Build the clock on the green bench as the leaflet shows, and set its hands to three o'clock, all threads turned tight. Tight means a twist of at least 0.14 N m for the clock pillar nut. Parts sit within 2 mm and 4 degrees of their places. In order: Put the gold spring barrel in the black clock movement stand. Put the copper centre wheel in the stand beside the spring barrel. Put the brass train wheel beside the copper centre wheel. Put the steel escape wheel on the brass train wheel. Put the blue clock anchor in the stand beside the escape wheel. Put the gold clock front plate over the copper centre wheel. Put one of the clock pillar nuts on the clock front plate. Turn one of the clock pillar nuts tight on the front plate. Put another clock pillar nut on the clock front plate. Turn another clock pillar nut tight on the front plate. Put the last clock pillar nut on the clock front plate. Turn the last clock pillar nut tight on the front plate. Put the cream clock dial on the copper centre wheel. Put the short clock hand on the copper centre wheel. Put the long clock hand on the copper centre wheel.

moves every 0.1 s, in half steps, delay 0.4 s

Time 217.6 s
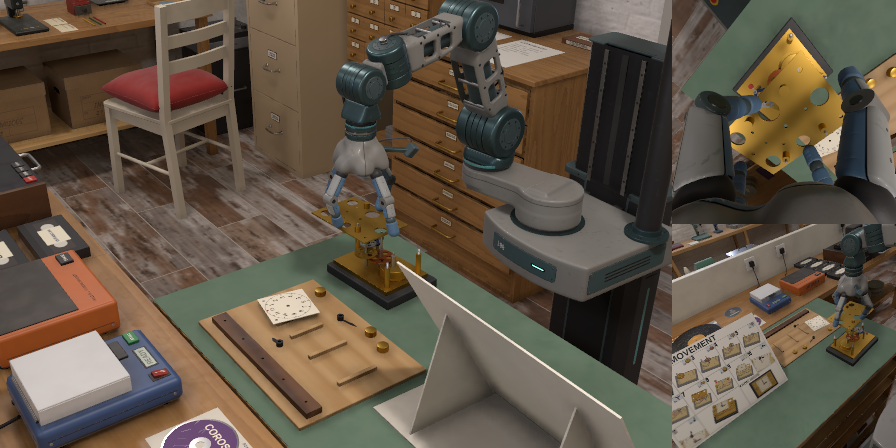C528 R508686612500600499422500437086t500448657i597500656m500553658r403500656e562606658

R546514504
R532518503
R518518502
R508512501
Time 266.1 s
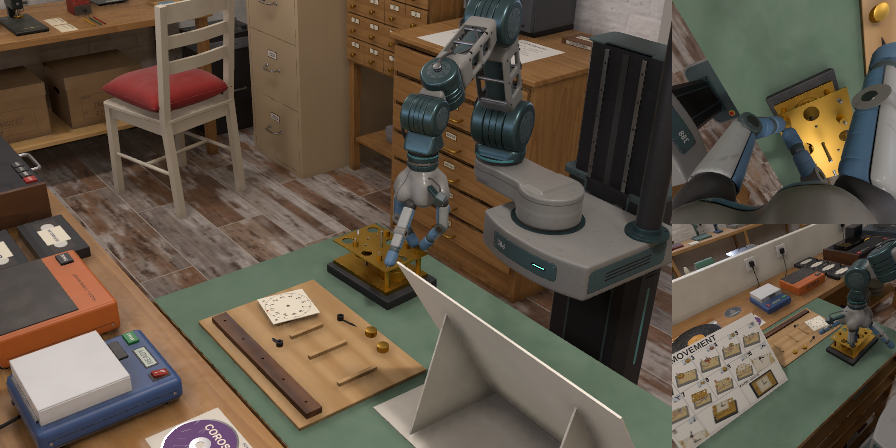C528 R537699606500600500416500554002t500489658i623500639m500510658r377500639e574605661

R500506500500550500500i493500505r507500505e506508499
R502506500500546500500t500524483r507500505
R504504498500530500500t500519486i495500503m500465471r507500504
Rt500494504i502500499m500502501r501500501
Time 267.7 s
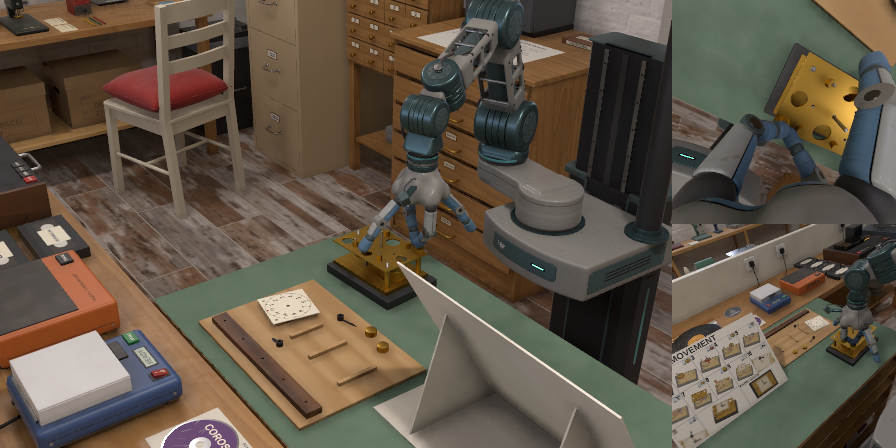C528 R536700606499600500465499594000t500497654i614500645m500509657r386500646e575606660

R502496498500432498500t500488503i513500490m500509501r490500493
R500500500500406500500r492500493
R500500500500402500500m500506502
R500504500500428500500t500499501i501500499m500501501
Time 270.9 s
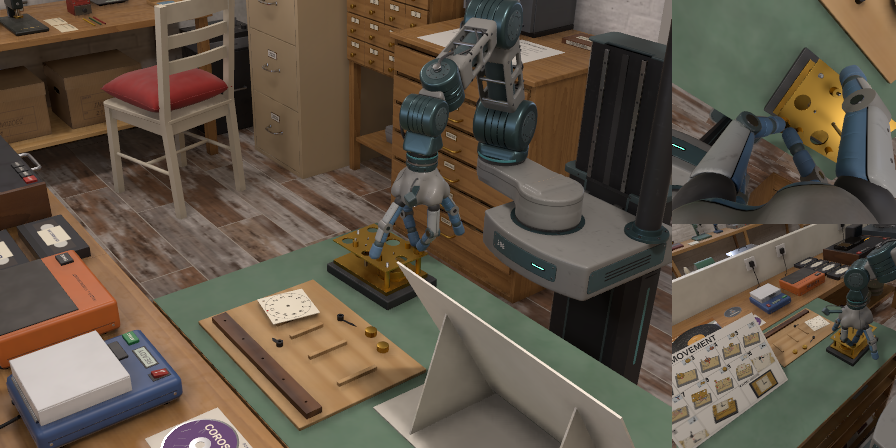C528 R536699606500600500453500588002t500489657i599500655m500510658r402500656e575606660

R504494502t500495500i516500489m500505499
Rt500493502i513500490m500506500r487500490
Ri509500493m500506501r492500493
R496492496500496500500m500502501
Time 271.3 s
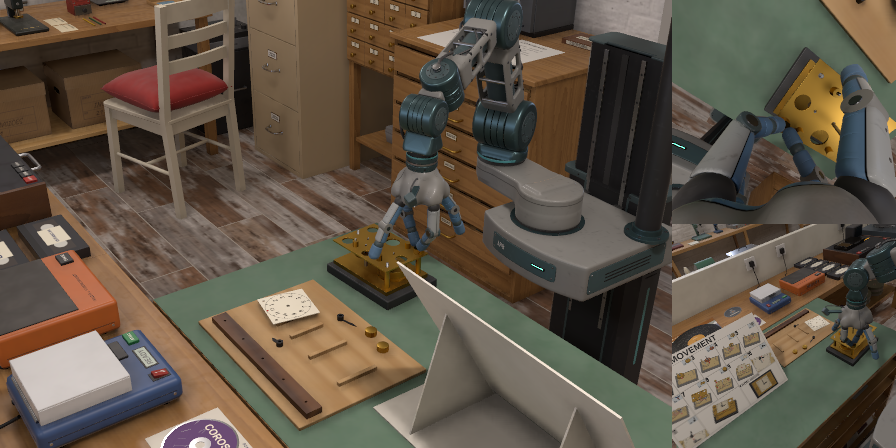C528 R536699606500600500452500588002t500489657i602500654m500510658r398500654e575606660

R495476491500486500500
R488472481500468500500
R477480466500448500500
R470488457500434500500
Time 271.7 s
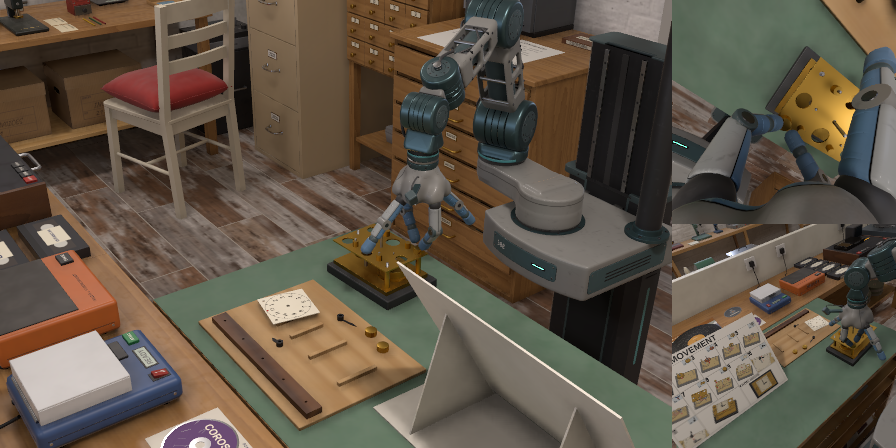C528 R537699606500600500453500588012t500485657i621500641m500515657r379500640e575606661

R470492457500426500500
R476494461500424502500
R479496466500424502500
R484498474500426500500
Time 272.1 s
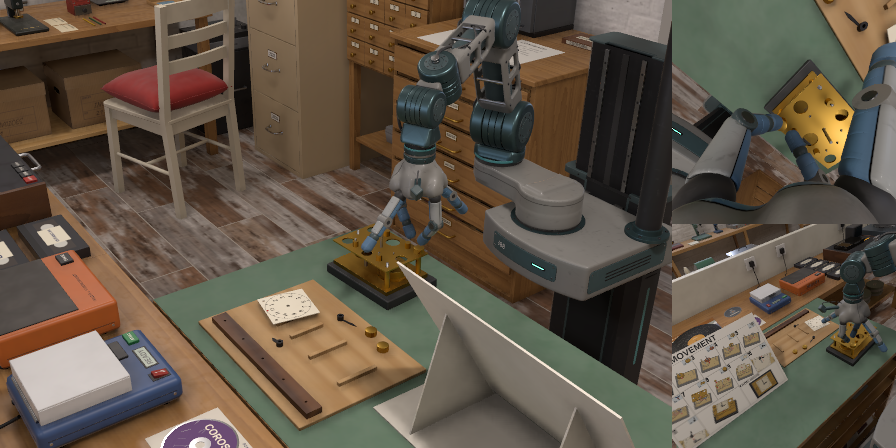C528 R534694602500600500435501576012t500484658i624500638m500516658r376500638e573606659

R490500481500426500500e490510483
R492504483500426502500e493510485
R494508481500426502500e490508481
R489512471500424500500e482508474
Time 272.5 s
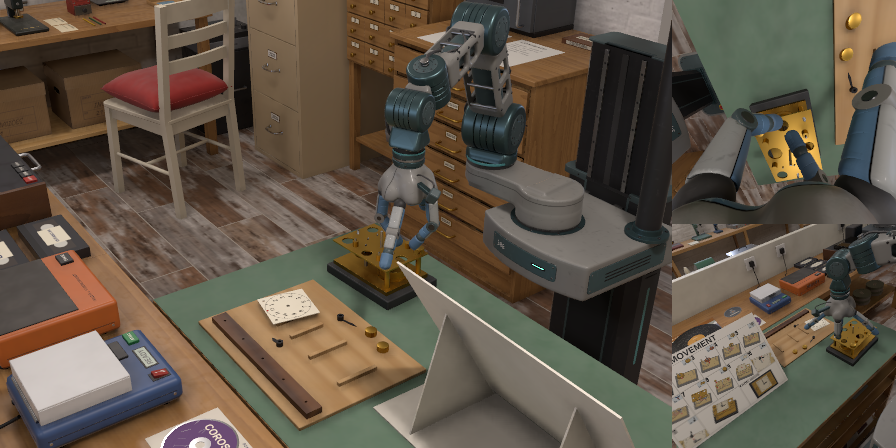C528 R529692594500600500405500530012t500484658i624500638m500516658r376500638e566607652

R482514460500424500500e475512463
R473518447500426500500e468518453
R468524435500426502500e464528438
R465526428500426502500
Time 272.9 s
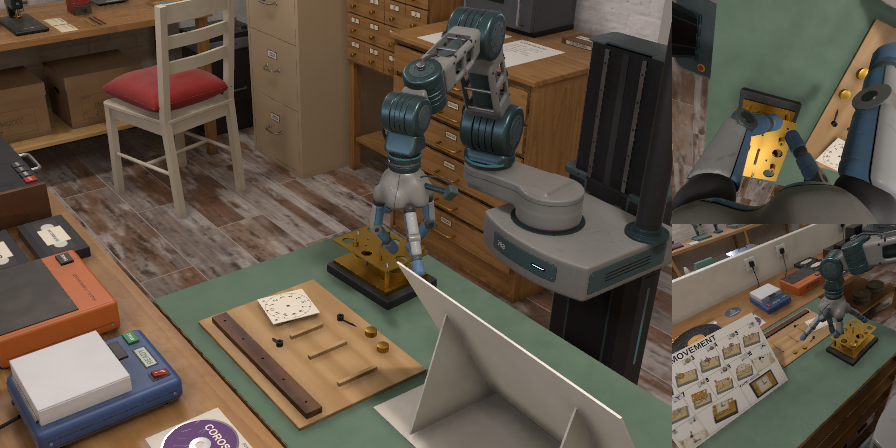C528 R527693590500600500403500477012t500484658i624500638m500516658r376500638e564609649

R464526430500426502500
R466524436500426502500
R467524443500430502500
R474518453500442500500
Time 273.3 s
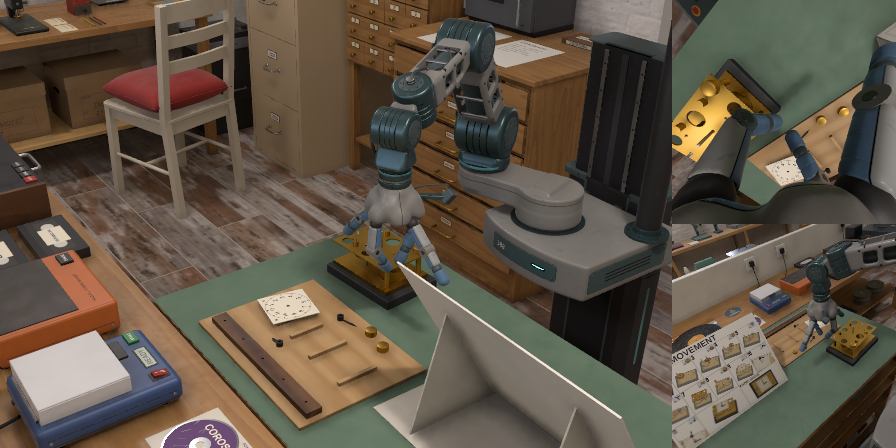C528 R521697579501600500429501429012t500484658i624500638m500515658r376500638e557613639

R481514466500458500500
R490508481498474502500
hold
R500500500
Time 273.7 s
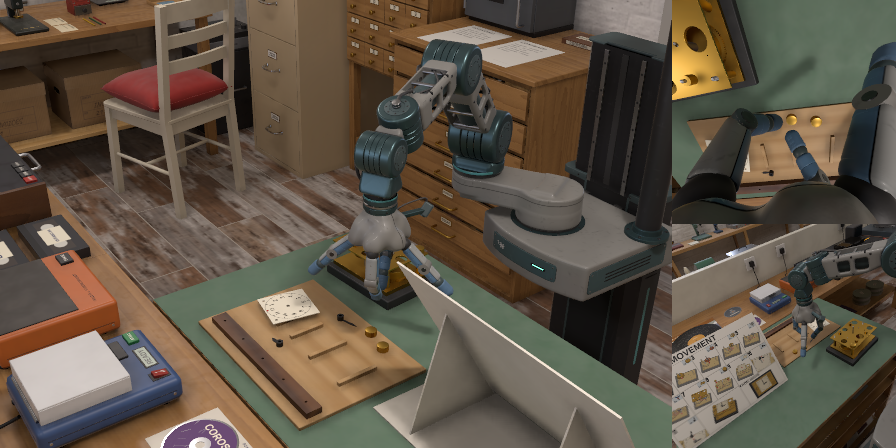C528 R514702566500600501475501403012t500484658i624500638m500516658r376500638e550619625

hold
hold
R500520500
R498542500e495520493
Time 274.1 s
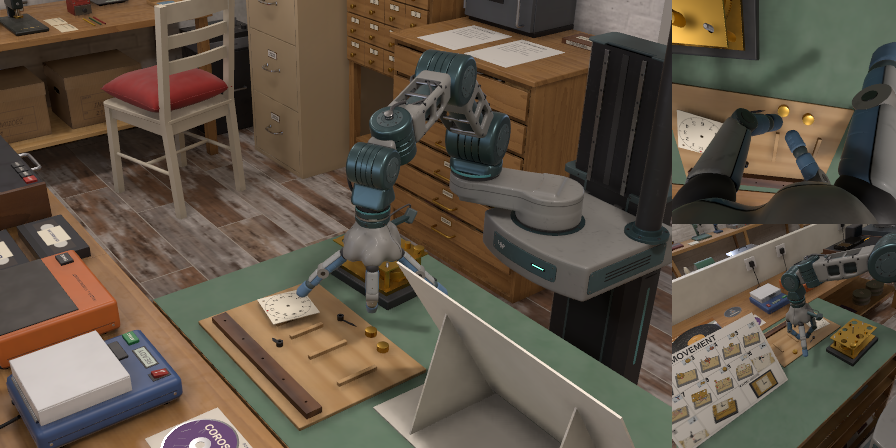C528 R512704561500600500497500400012t500484658i624500638m500516658r376500638e547621621

R500550500e493524489
R500544500e496522496
R500536500e495514491
R500528500
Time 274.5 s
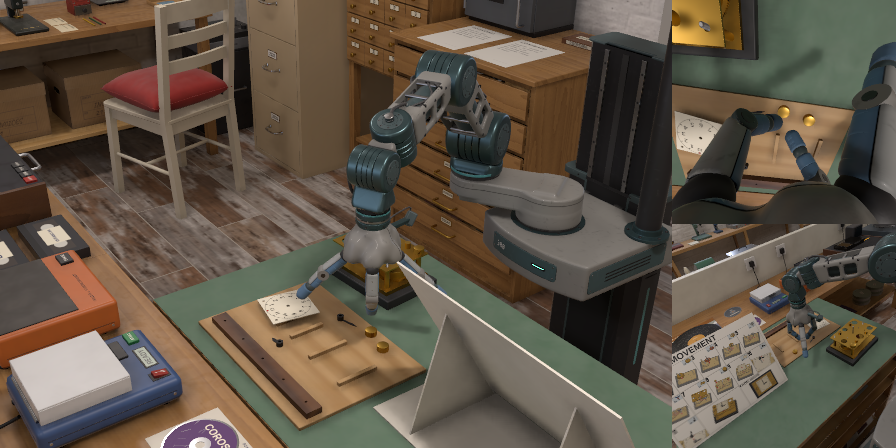C528 R512707561500600500496500400012t500484658i624500638m500515658r376500638e547622621

R500516500
hold
hold
Rt500505500m500495500
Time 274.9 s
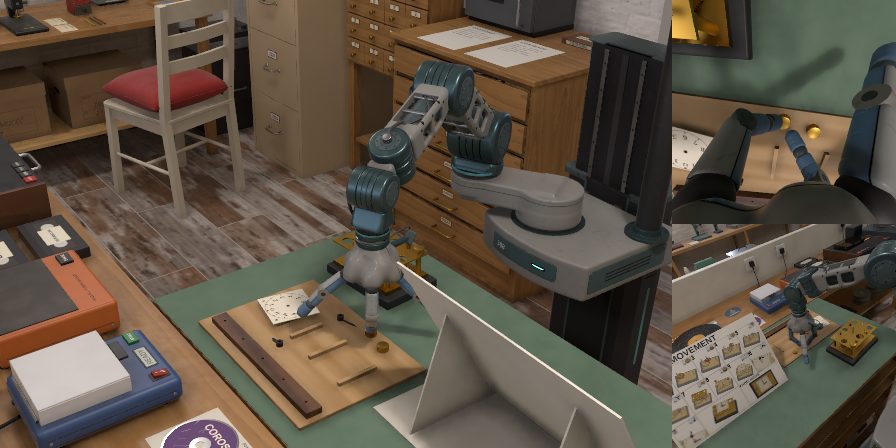C528 R511716561500600500496500400012t500484658i624500638m500516658r376500638e546626619

hold
Rt500506500m500494500
Rt500506500m500494500
Rt500506500m500494500
Rt500503498m500495497r501500501
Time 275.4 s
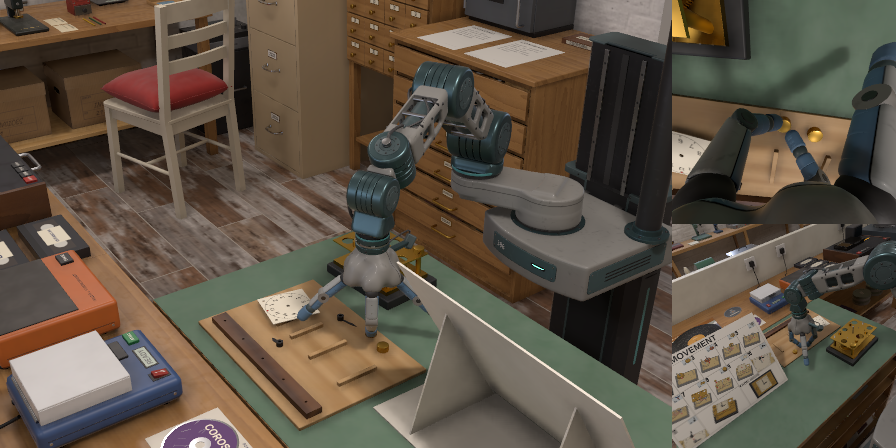C528 R512717561500600500496500400011t500485658i624500638m500515658r376500638e546626619

Rt500506495i496500503m500491493r503500503
Rt500507494i493500506m500489492r506500505
R500502500r507500505
R500494500i493500505r507500505
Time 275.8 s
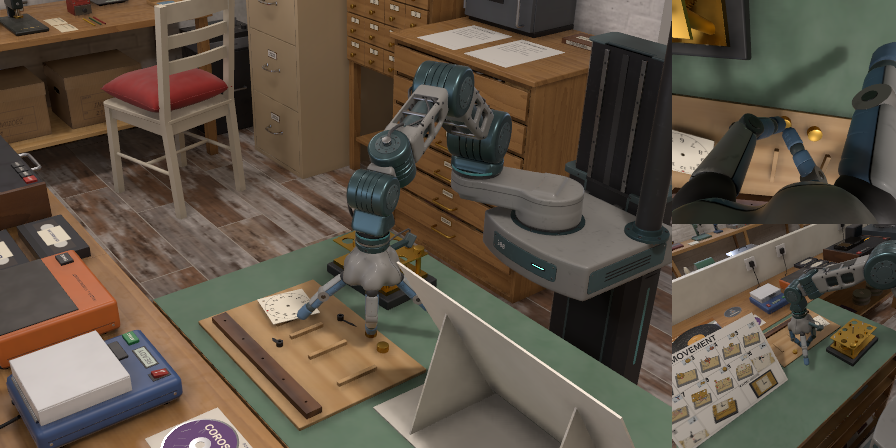C528 R512716561500600500496500400001t500490659i624500638m500510659r376500638e546626619

R500484500i493500505r507500505
R500472500i493500505r506500504
R500464500i493500505r506500504
R500460500i493500505r506500504
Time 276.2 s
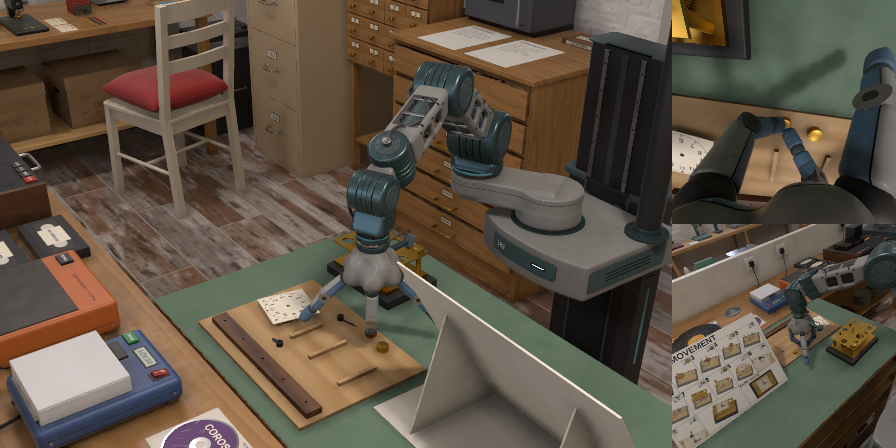C528 R512717561500600500496500400002t500490657i619500643m500510658r381500642e546626619

R500464500i493500504r505500503
R500478500i493500504r505500503
Ri494500503r505500503
Ri494500503
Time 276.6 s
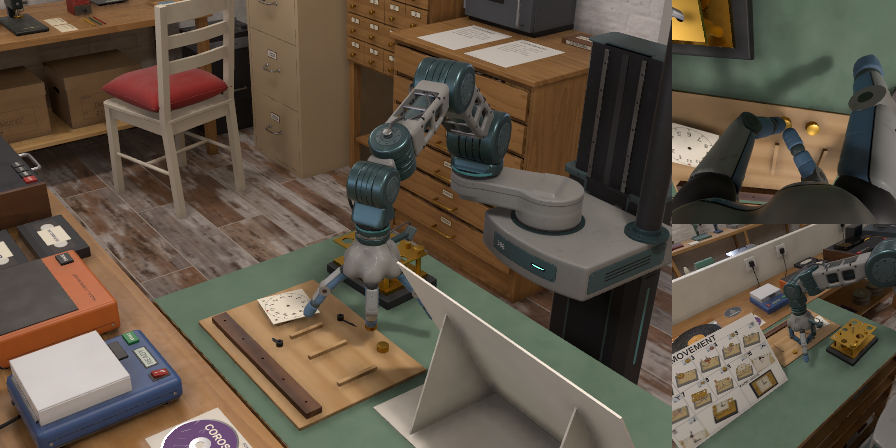C528 R511712561500600500496500400002t500490657i611500649m500511658r389500647e547624620

Rr504500502
Ri496500502r504500502
R503490510500490500500
R507476527500472500500
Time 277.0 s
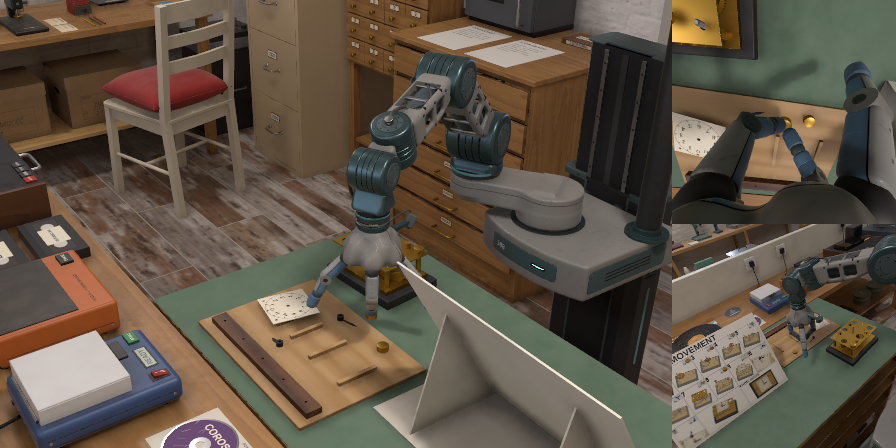C528 R512707561500600500496500400002t500490657i603500653m500511658r395500651e547622621

R514458548500450500500r502500502
R518446564500432500500
R517446570502424500500r503500502
R517454570502422500500e531474559
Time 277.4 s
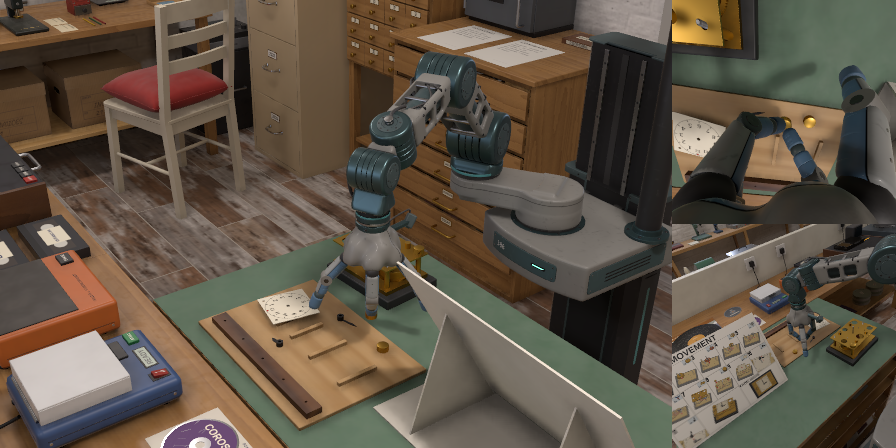C528 R512706561500600500499500400002t500490657i598500656m500511658r399500653e548622622

R515464558502420500500
R514470548502420498500
R511476537502420498500
R509480531502420500500
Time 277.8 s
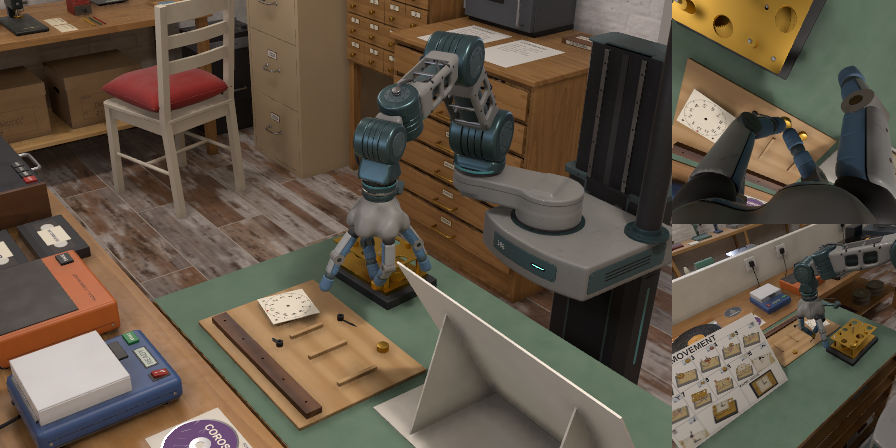C528 R515696574499600500542500409002t500490657i597500656m500511658r401500655e553615633

R509482527500418500500
R510484525500418500500
R508490525502422500500
R506496523502426500500
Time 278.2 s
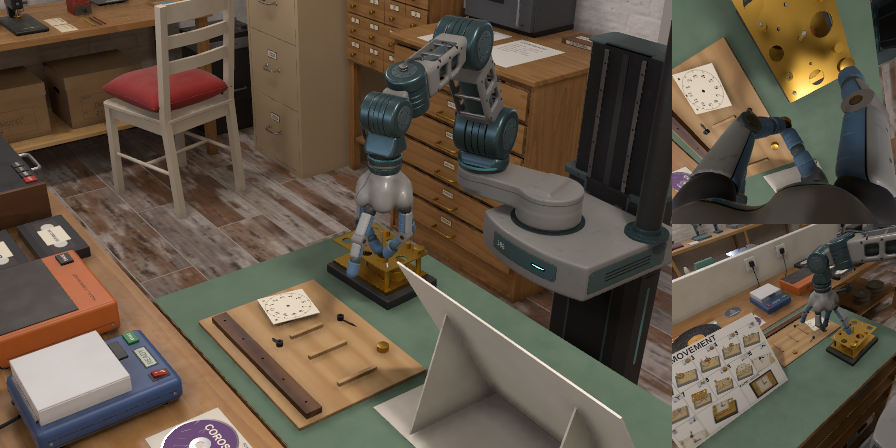C528 R518690584500600500585500447002t500490657i597500656m500511658r402500656e558610642

R504502518500436500500
R501506514500452500500e507504511
R501504508500470500500
hold
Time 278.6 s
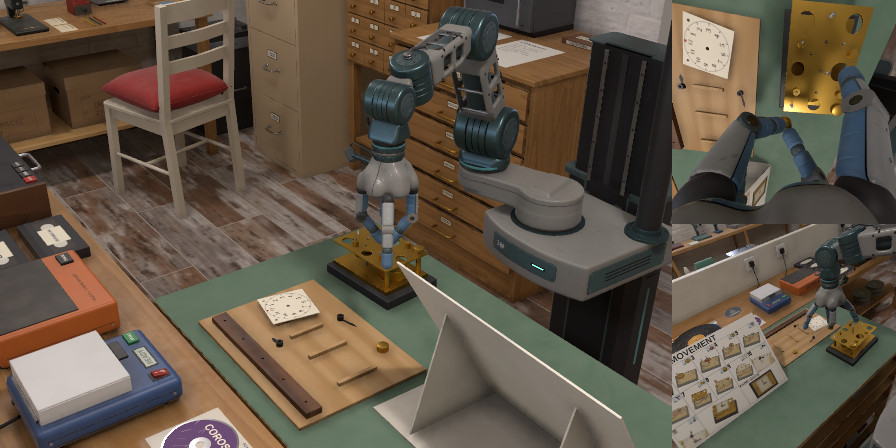C528 R520687590500600500600500503002t500490657i597500656m500511658r402500656e561608648

R500500500
R498500500500500500500
hold
hold
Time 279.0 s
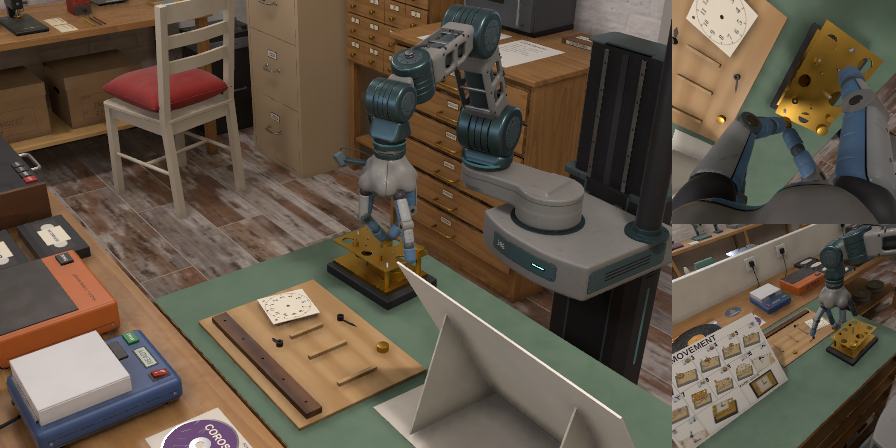C528 R520687593500600500592500539002t500490657i597500656m500511658r402500656e562608650

R500520500
R500538502
R500542502
R500534500
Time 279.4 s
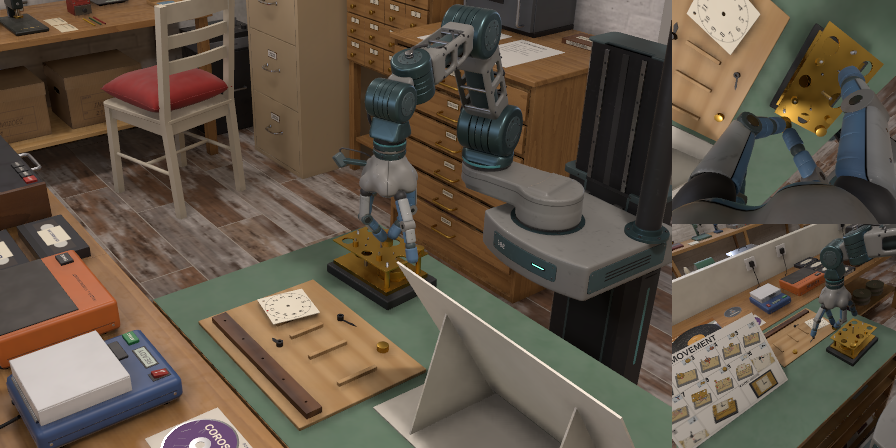C528 R520687593500600500591500541002t500490657i597500656m500511658r402500656e562608650

R502524500
R500514500
R500510500
R500508500
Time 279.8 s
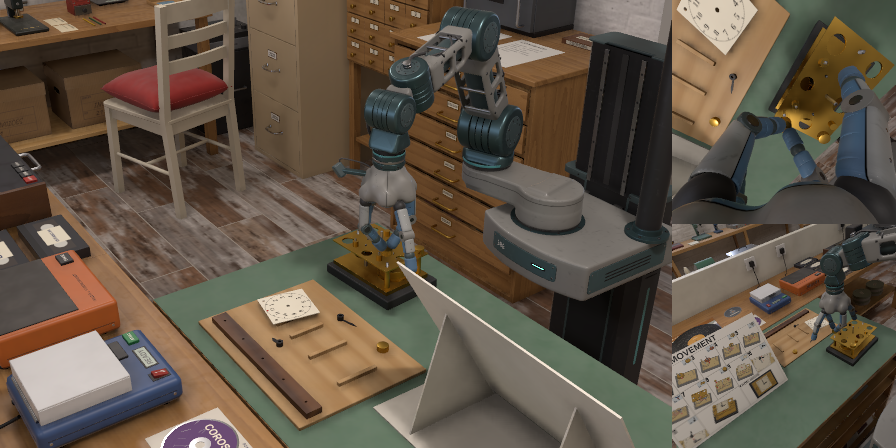C528 R520693593500600500591500540002t500490657i597500656m500511658r402500656e561609649

hold
hold
R500500500
R500496500
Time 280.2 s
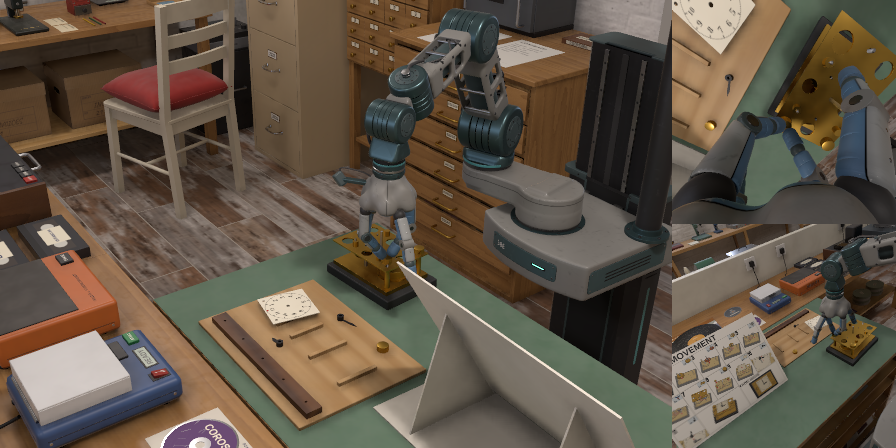C528 R520697593500600500591500540002t500490657i597500656m500511658r402500656e561609648

R502496500
R504500500
R502504502
R500506502
R500504500
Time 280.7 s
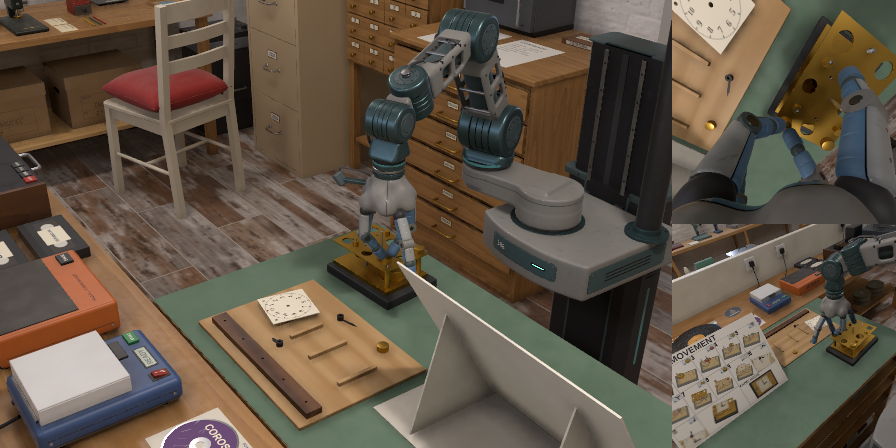C528 R520697593500600500591500540002t500490657i597500656m500511658r402500656e561609648

hold
hold
R500500500
hold
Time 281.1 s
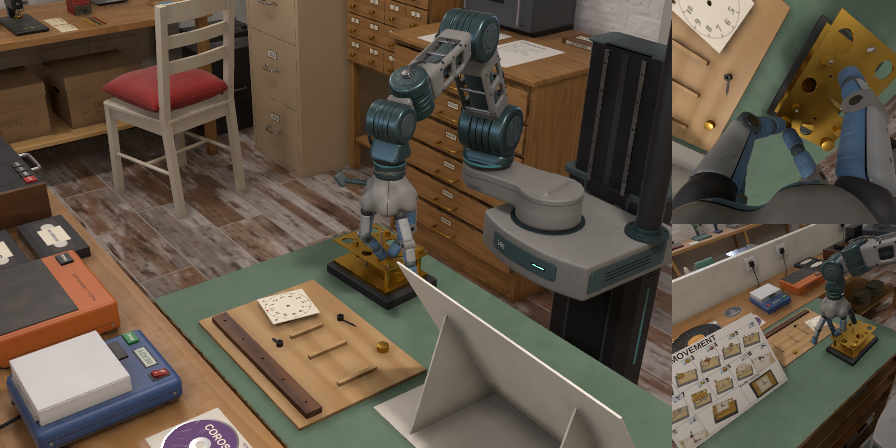C528 R520698593500600500591500540002t500490657i597500656m500511658r402500656e561609648

R500502500t500506497m500490495
R500504500t500505498i501500499m500491496r499500499
R500504500i503500498m500492496r497500498
R498504500t500504498i505500497m500493496r495500497
R498504500500522500500i506500497m500494497r494500497
R498504500500564500500i506500497r494500497
R500504500500596500500i506500497r494500497
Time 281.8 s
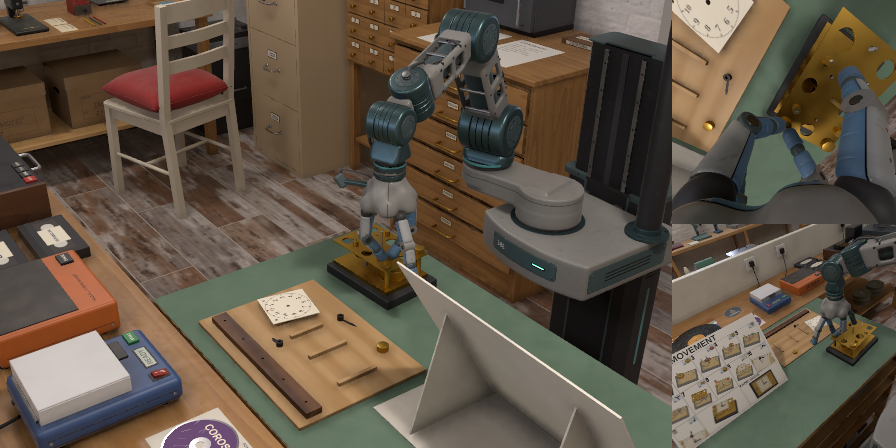C528 R520698593500600500591500540002t500490657i597500656m500511658r402500656e561609648

R500504500500608500500t500503498i505500497m500494497e502506500
R498504500500610500500i504500498r496500498
R498502500500610500500i503500498r497500498
R498502500500608500500i502500499
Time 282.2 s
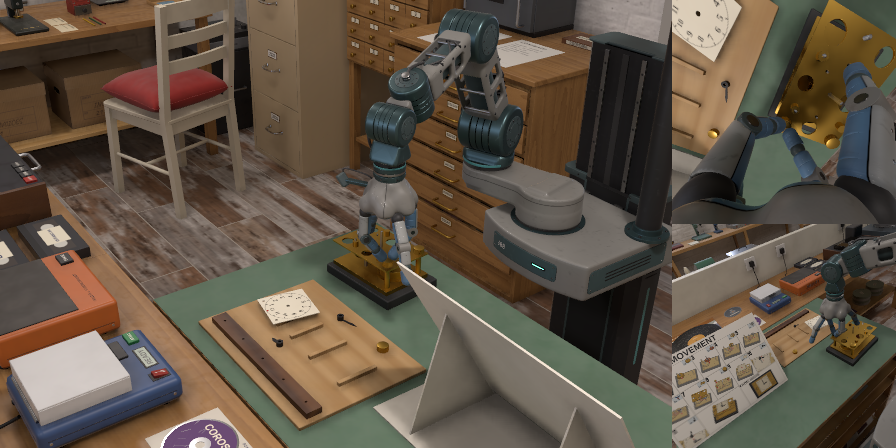C528 R520699593500600500598500522002t500490657i603500653m500511658r396500652e561609648

R498502500500608500500i502500499r498500499
R498502500500610500500e502508500
R498502500500610500500t500503499
R498502502500608500500
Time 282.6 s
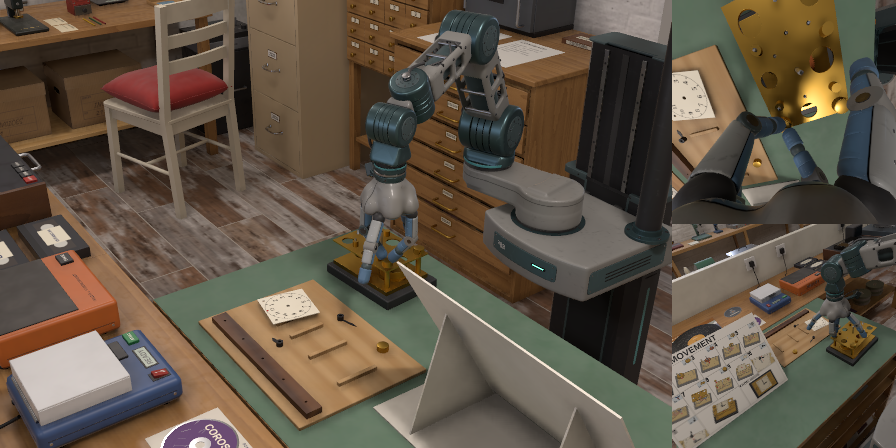C528 R520699593500600500585500447002t500490657i609500650m500511658r391500650e561610648

R498502500500608500500
R498502502500608500500
R498502502500608500500
R498502502498608500500e502508502
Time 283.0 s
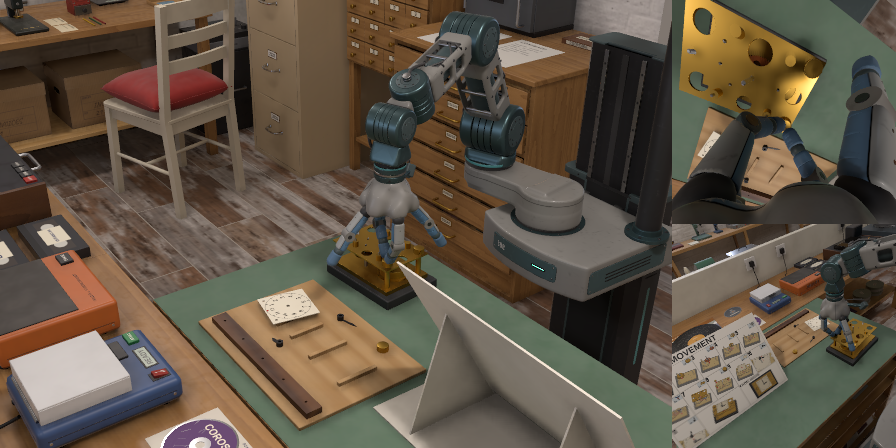C528 R521699593500600500522500402002t500489657i611500649m500510657r389500649e561611648

R498502502498608500500
R498502502500608500500
R498502500500608500500
R498502500500610500500
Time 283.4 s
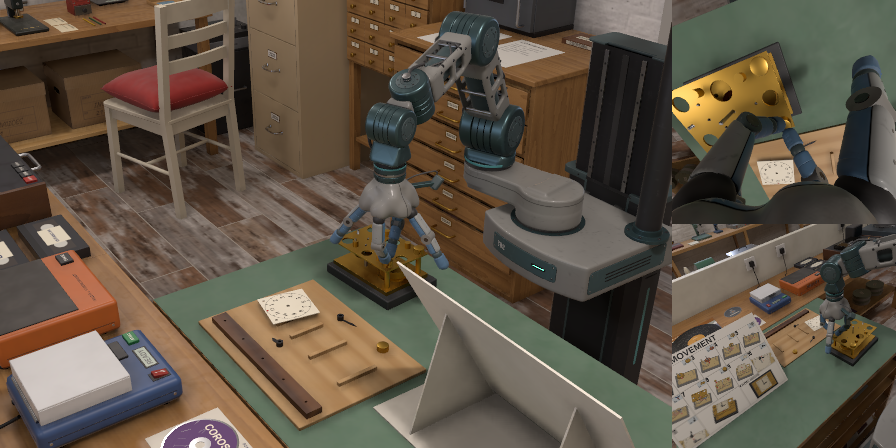C528 R520699593500600501447500415002t500489657i611500649m500510657r389500649e561610648

R500502502498608500500
R498502500500608500500e506510503
R498502500500608500500
R500502500500608500500
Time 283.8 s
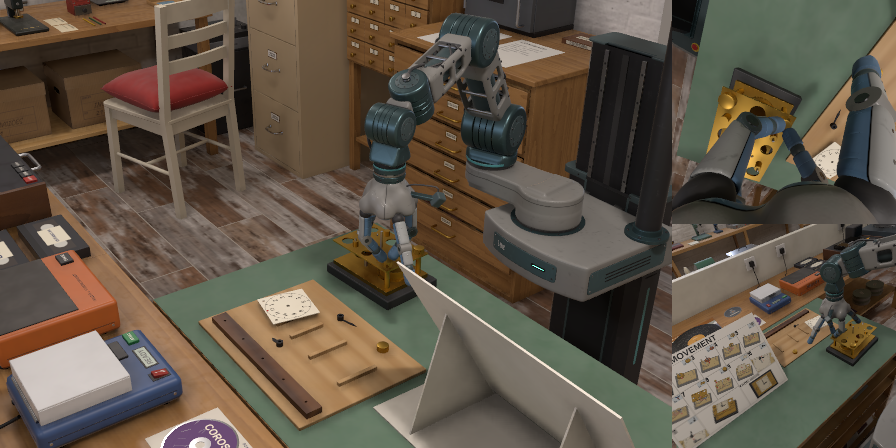C528 R520699593500600500403500477002t500489658i611500649m500510657r389500649e561611648

R498502500500608500500
R498502500500608502500
R498502500500606502500
R498502500498606500500
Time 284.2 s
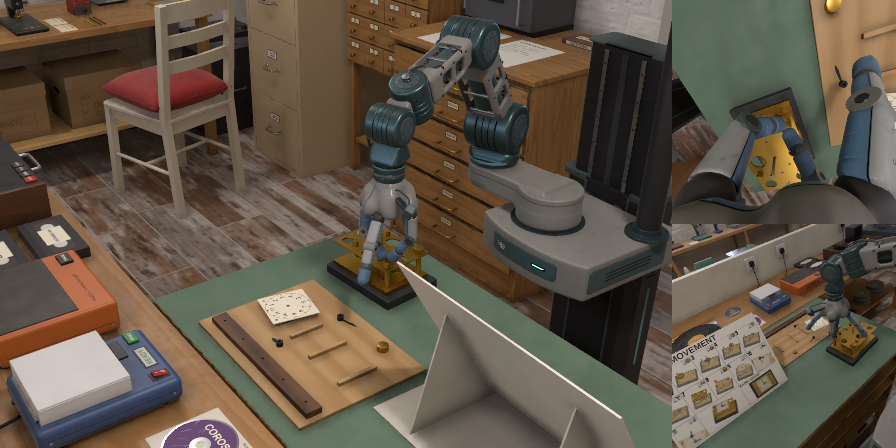C528 R520699593500600500415500553002t500489658i611500649m500510657r389500649e562613648

R498502500498608500500e504506502
R498502500500586500500
R498502500500542500500
R498502500500510500500
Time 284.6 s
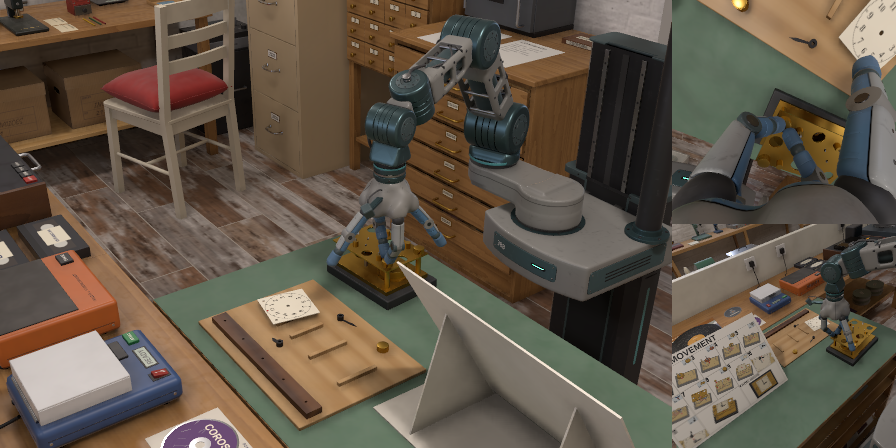C528 R520699593500600500477500597002t500489658i611500649m500510657r389500649e562612648

hold
hold
R500498500i502500499m500496498r498500499
R500494500500492500500t500500499i507500495m500499499r493500495
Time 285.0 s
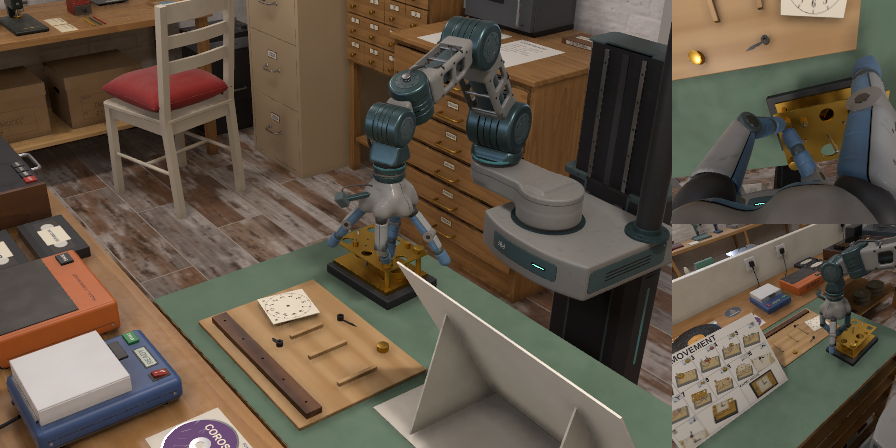C528 R520699593500600500534500594002t500489658i611500649m500510658r389500649e562613648

R500494500500454500500t500498500i510500492m500502500r490500492
R500496500500412502500t500497500m500504500
R500500500500392502500i506500495r494500495
R500500500500388500500t500498500i505500496m500502500r495500496e500504500
R500500500500388500500
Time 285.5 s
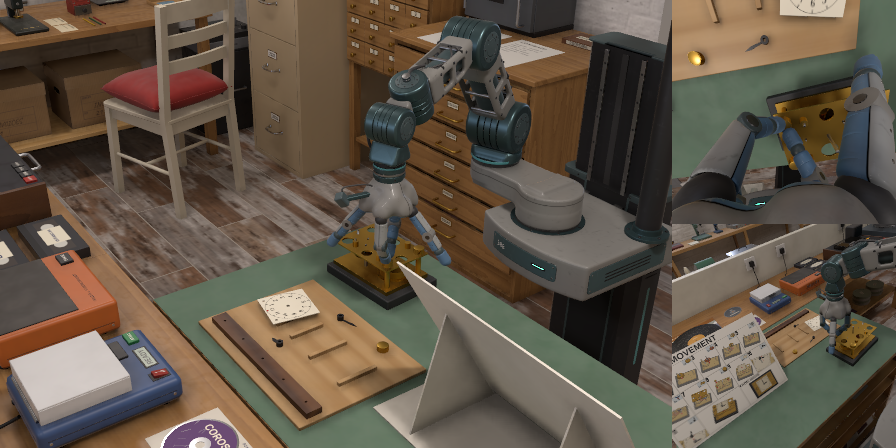C528 R520699593500600500533500594002t500489657i613500647m500511658r387500647e562613648

R500500500500388500500
R500500500502388500500
R500500500502388500500
R500500500500388500500
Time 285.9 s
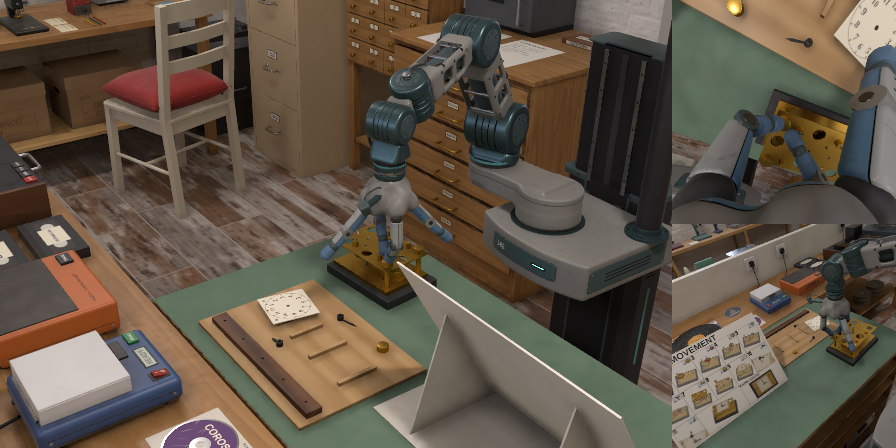C528 R520698593500600500464501593009t500486657i622500640m500514657r378500640e562612648

R500500500500388500500
R500500500500388500500e502504500
R500500500500388500500
R500500500500388500500
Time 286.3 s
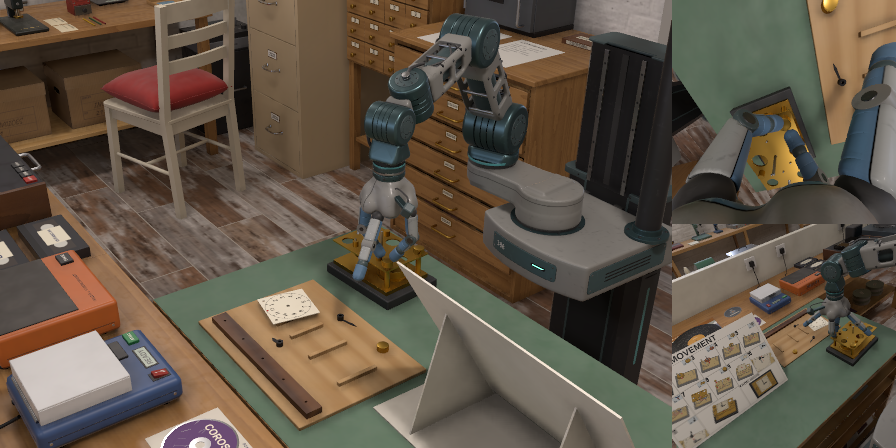C528 R520698593500600500407500537009t500486657i624500638m500514657r376500638e562611648

R500500500500388502500
R500500498500388502500
R502500500502388500500
R500500500502388500500
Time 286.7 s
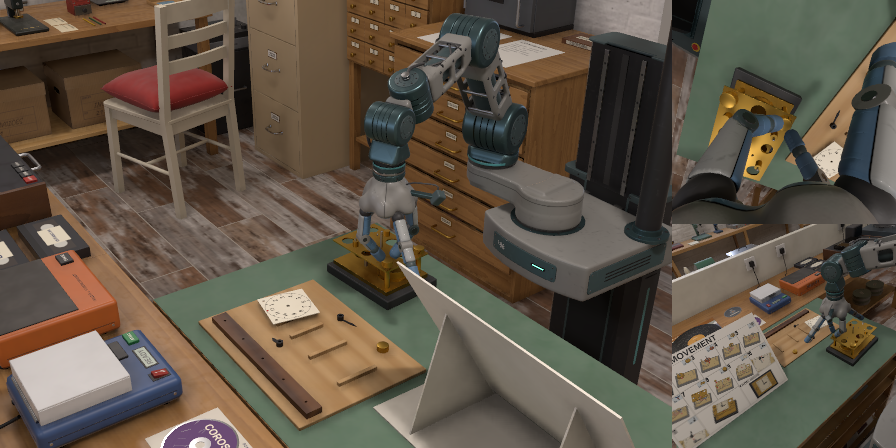C528 R520698593501600500409500458009t500486657i624500638m500514657r376500638e562611648

R500500500502388500500e502500500
R500498500500388500500
R500500500500388500500
R500500500500388500500
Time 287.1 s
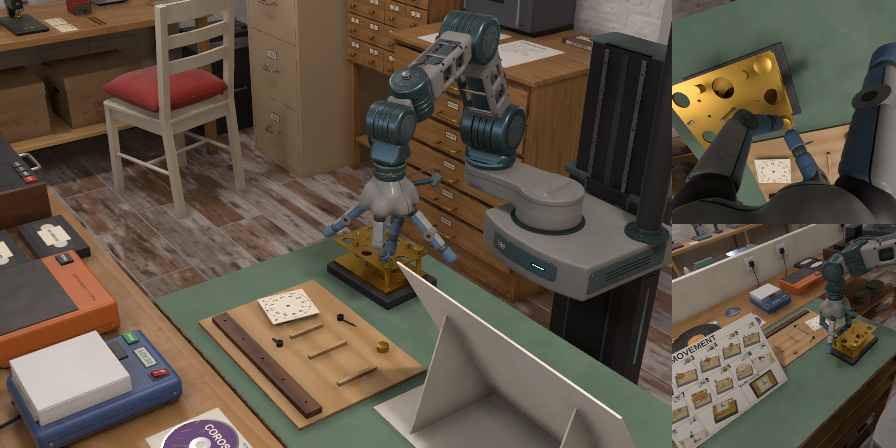C528 R520698593500600500469500405009t500486657i624500638m500514657r376500638e561610648

R500500500500388502500
R500500500500388502500e504506500
R500500500500388502500
R500500500500390500500
